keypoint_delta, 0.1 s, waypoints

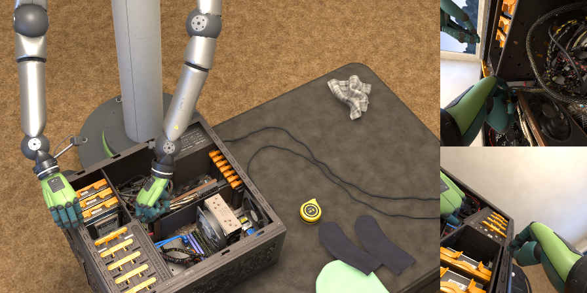R -291 1531 821, 25 89 -37, 47 -45 -76, 0, tips 11 46 121, 22 49 125, 3 54 126, -13 51 122, -27 53 110. L -82 1612 874, 36 83 -42, 84 -9 54, 4, tips 14 -37 101, 17 -66 109, 6 -45 63, -10 -43 56, -22 -42 51. Camera 2211, 4 82 57, 100 -5 0

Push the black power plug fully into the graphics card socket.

R500501498500500501500500501t501500500i500499499m500498499r500500500l500500500 L503504504498500498506500502t506484495i506529484r500500500l501501501
